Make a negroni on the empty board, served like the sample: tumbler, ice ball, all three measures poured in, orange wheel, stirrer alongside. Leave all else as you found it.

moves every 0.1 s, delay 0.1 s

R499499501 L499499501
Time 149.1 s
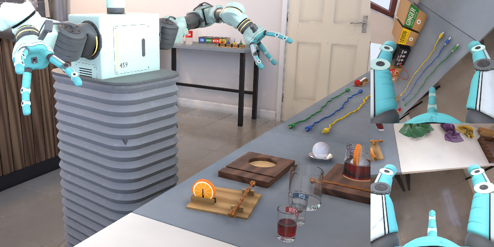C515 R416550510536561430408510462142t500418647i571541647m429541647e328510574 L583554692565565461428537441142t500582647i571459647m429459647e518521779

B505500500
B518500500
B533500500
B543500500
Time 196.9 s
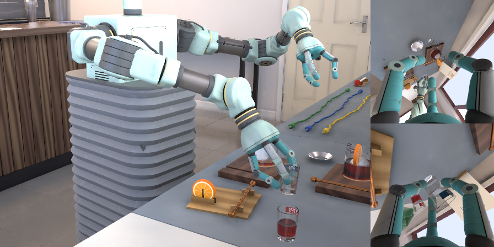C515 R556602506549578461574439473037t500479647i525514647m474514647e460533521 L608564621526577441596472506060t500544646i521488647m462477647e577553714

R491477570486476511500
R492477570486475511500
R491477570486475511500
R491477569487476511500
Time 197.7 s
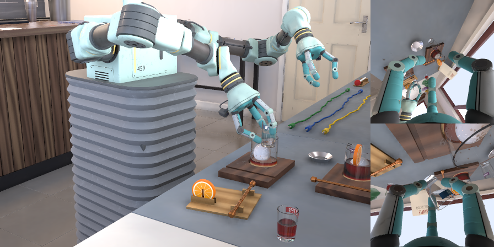C515 R551588550551578464585459533037t500479647i526514647m474514647e470515530 L608564621526577441596473506060t500544646i521488647m462477647e577553714

hold
hold
R498500502
hold
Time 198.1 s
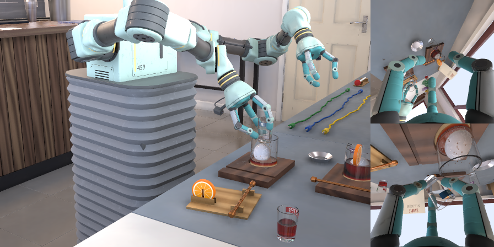C515 R550589557552578464583464543037t500479647i526514647m474514647e474513533 L608564620526577441596473506060t500544646i521488647m462477647e577553714

hold
hold
hold
hold
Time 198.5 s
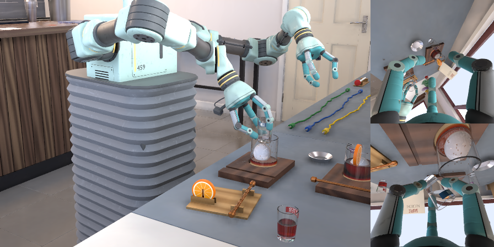C515 R550589557552578465583464543037t500479647i526514647m474514647e474513533 L608564621526577441596473506060t500544646i521488647m462477647e577553714

R500498499497495502500
R501499498493490504500
R503499497489485507500
R503499497487482508500
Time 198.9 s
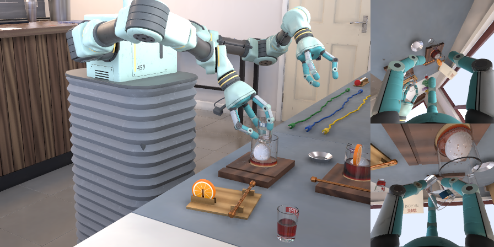C515 R551589557552578465581468549037t500479647i526514647m474514647e475512533 L608564621526577441596473506060t500544646i521488647m462477647e577553714

R504499497487481508500
R503499497487481508500
R504499497486481508500
R504498497486481508500
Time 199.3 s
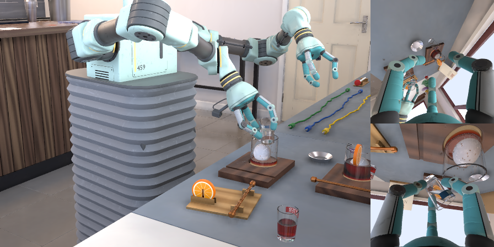C515 R552589556552577464572481566037t500479647i526514647m475514647e475512534 L608564621526577441596473506060t500544646i521488647m462477647e577553714

R505498499485481507500
R505497500485481507500
R506497500485481506500
R506497500485481506500
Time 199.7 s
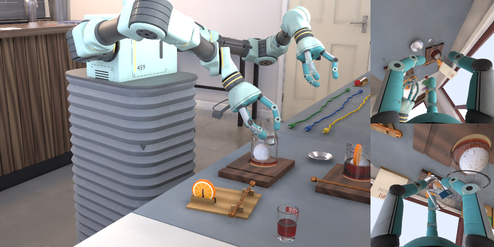C515 R554589555554576463557499582037t500479647i526514647m475514647e476511535 L608564621526577441596473506060t500544646i521488647m462477647e577553714

R506497500484482506500
R505498501483482506500
R505498502483482505500
R505498503482483504500
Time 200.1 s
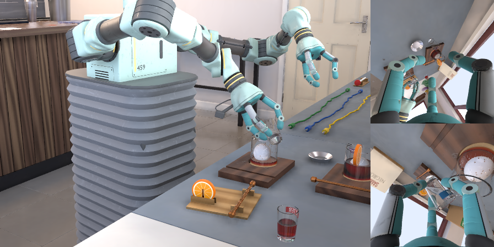C515 R557588555557573461536520591037t500479647i526514647m475514647e479509538 L608564621526577441596473506060t500544646i521488647m462477647e577553714

R504498504482483503500
R504498505481484503500
R503498505480485502500
R503497506480485501500
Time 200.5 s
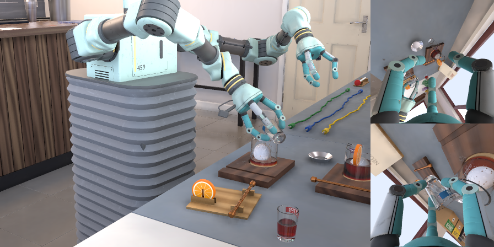C515 R559588556562567458518540590037t500479647i526514647m475514647e482509540 L608564621526577441596473506060t500544646i521488647m462477647e577553714

R502497506479486501500
R502496507479487500500e510511506
R501495507478488499500e510514505
R499495508478489497500e509522502
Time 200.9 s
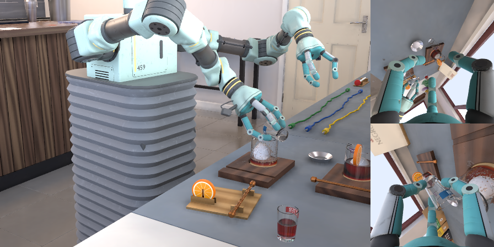C515 R560587558567558454506558581037t500479647i526514647m474514647e484509543 L608564621526577441596473506060t500544646i521488647m462477647e577553714

R498494508477491496500e509526501
R498494509477492495500e508531499
R497495509478494494500e509534501
R497495507480495494500e508529502
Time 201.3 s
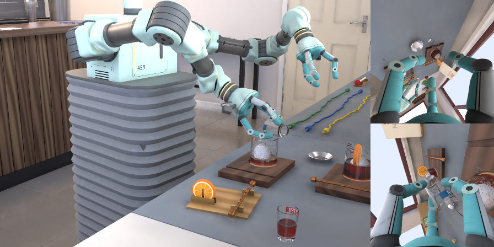C515 R560586560574544449499576565037t500479647i526514647m474514647e487516543 L608564621526577441596473506060t500544646i521488647m462477647e577553714

R497497505486497495500
hold
hold
hold
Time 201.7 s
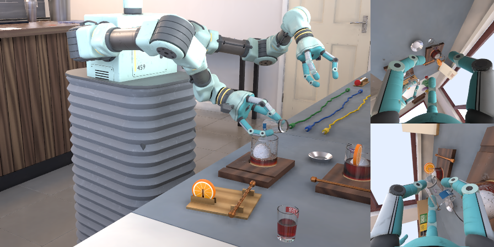C515 R560584562579530446501586550037t500479647i526514647m474514647e489524544 L608564621526577441596473506060t500544646i521488647m462477647e577553714

hold
hold
R499499498507501501500
R499501495515503503500
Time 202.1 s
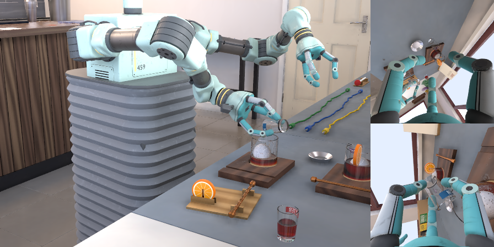C515 R560584562579530446502587550037t500479647i526514647m474514647e489524544 L608564621526577441596473506060t500544646i521488647m462477647e577553714

R499501491526508505500
R498503488534512505500
R496501488539517503500
R494500488542521501500
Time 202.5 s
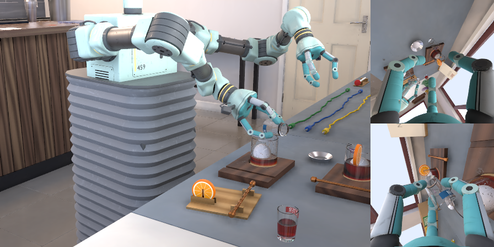C515 R560586559572548450503570572037t500479647i526514647m475514647e483520538 L608564621526577441596473506060t500544646i521488647m462477647e577553714

R491497490542525498500
R489496491541529495500e480498484
R488496494539532493500
R487496496537535490500
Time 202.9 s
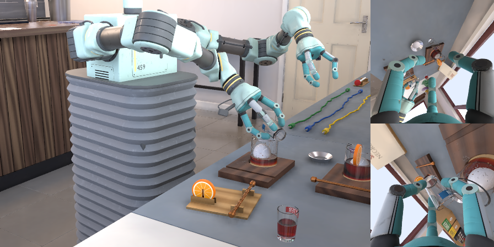C515 R558587556562566458523536590037t500479647i526514647m475514647e478520534 L608564621526577441596473506060t500544646i521488647m462477647e577553714

R487496499534536488500
R486497501532538486500
R486499501530538485500
R487500496529539484500
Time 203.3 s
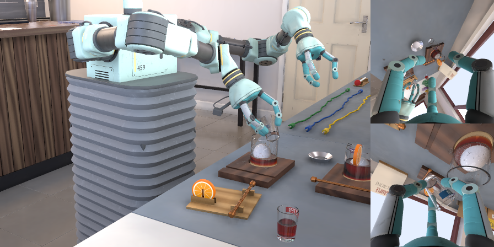C515 R554586556555575463559496580037t500479647i526514647m474514647e474520531 L608564621526577441596473506060t500544646i521488647m462477647e577553714

R491505480527539484500
R495510461526538485500
R500516441523535486500
R504519429520532486500
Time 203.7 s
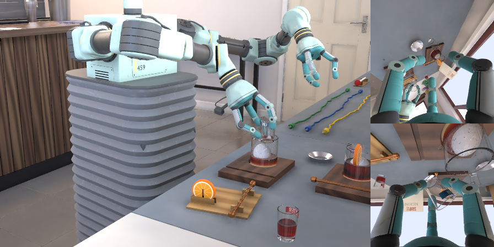C515 R551588551552578464583464542037t500479647i526514647m475514647e469524527 L608564621526577441596473506060t500544646i521488647m462477647e577553714

R506521422517530487500
R506522420516529487500
R506522420515528488500
R506521420515528488500
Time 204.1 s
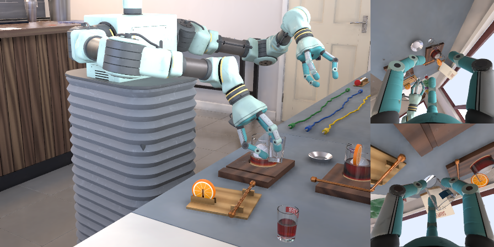C515 R554595525550578463584445498037t500479647i526514647m474514647e459537521 L608564620526577441596472506060t500544646i521488647m462477647e577553714

R507521420515528487500e499524501
R507522422514527487500e505521504
R506525431512524488500e510522507
R504527445510519491500e514524510
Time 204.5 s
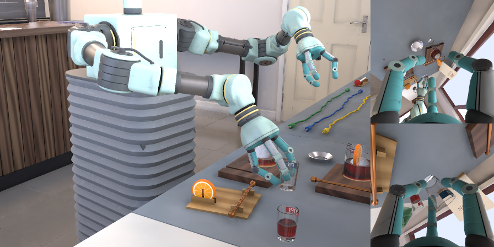C515 R556602502548578461572439467037t500479647i526514647m474514647e458542521 L608563621526577441596472506060t500544646i521488647m462477647e577553714

R502527466506512494500
R501523483
R500515495
R499507500500501499500
